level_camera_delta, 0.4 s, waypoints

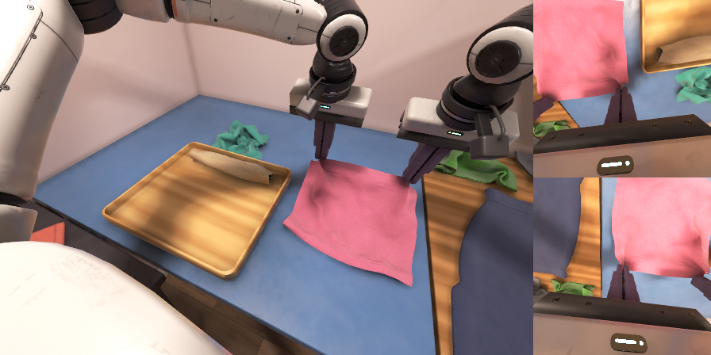R 293 296 335, 14 95 29, -91 0 42, 2. L 126 296 413, 13 96 27, -91 0 42, 2. Base. Head 32 42. Camera 398, 0 67 74, 100 0 0

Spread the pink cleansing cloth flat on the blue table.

R515541531502500498501 L514543532501500500501 B500500500 E501500
